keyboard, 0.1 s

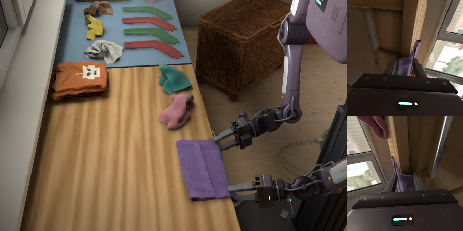R 182 964 980, -90 27 -33, 27 96 4, 44. L 213 964 759, -96 27 8, -27 -96 -3, 44. Base. Camera 1717, 2 65 76, 100 -3 0

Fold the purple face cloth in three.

R> d1 r2 x4 L> r2 x4
